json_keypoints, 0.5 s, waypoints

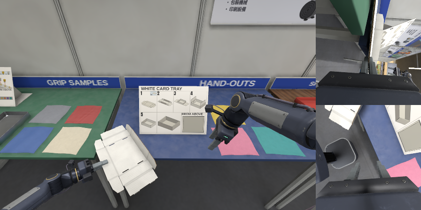R 458 -226 1013, 9 24 -97, 94 -34 0, 50. L 485 273 807, 56 -81 -16, 9 -13 99, 2. Base. Camera 59 1 1511, 80 0 -61, 0 -100 0
{"right": {"points": [447.5, -255.7, 1129.2, 425.2, -214.5, 1013.4, 490.9, -238.3, 1013.3]}, "left": {"points": [417.4, 370.9, 826.5, 485.7, 272.0, 818.1, 483.6, 274.9, 796.2]}, "base": [0.0, 0.0, 0.000]}

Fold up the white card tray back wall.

{"left": {"points": [424.1, 361.4, 865.1, 488.0, 267.8, 824.6, 483.4, 274.6, 806.4]}, "base": [-0.1, 0.0, 0.000]}
